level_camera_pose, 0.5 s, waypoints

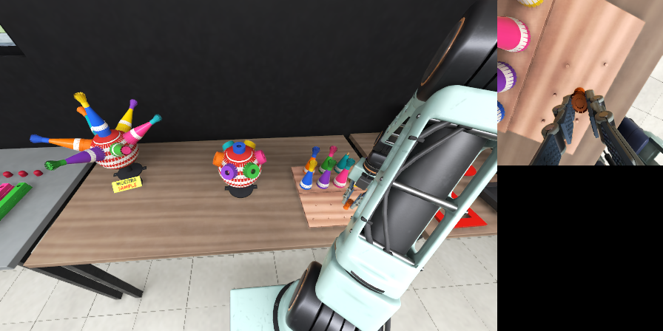R 384 588 391, 0 100 1, 70 0 -72, 19. Base. Camera 661, 0 71 70, 100 0 0
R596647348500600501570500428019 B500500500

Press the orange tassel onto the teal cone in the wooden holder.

R613613382500600500570500428016
